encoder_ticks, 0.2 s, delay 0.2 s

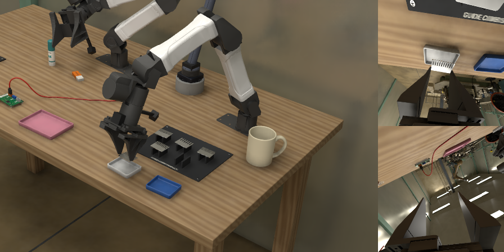R joints -58 -49 162 13 15 -21, 278 -343 127, 93 34 -15, -30 92 24, 75. L joints 13 25 91 39 97 13, 495 212 53, 44 3 -90, -3 100 1, 44. Camera 1491 1276 1031, -65 -55 -52, -67 74 7
1394,1487,3891,2197,2220,1810,75,2195,2329,3084,2489,3155,2197,44

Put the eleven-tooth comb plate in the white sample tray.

1394,1487,3891,2197,2220,1810,75,2194,2382,3047,2493,3144,2212,41
